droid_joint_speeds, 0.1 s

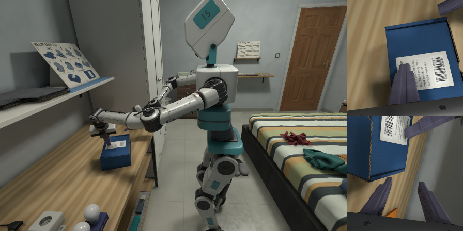R joints 79 15 -105 92 10 -53 2, 626 63 145, 81 35 -47, 43 18 88, 56. L joints 70 29 -66 48 91 -71 -56, 658 203 97, 19 -44 -88, -92 -39 0, 0. Torso joints 380. Base. Camera 105 1000 616, 17 -91 -37, -98 -17 -3

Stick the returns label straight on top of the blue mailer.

[0.13, 0.15, 0.03, -0.38, 0.26, 0.52, -0.26, 0.51, 0.00, 0.00, 0.00, 0.00, 0.00, 0.00, 0.00, 1.00, 0.000, 0.000, 0.000, 0.00]
